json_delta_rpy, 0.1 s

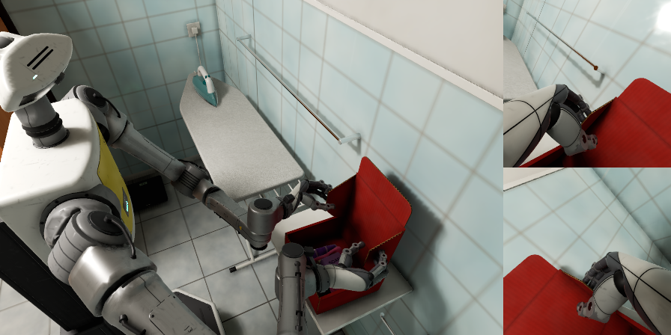R 677 -319 251, 87 47 -14, 47 -88 0, 33, tips 15 27 134, 25 76 135, 6 76 135, -12 75 131. L 680 -130 252, 83 -44 -35, -46 -89 0, 34, tips 15 -27 134, 25 -78 135, 6 -75 135, -11 -75 131. Base. Camera 262 -620 999, 24 67 -70, 92 -39 -6

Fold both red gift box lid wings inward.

{"right": {"grip": 0.31}, "left": {"index": {"index_x": -0.1, "index_y": 1.1, "index_z": 0.0}}}
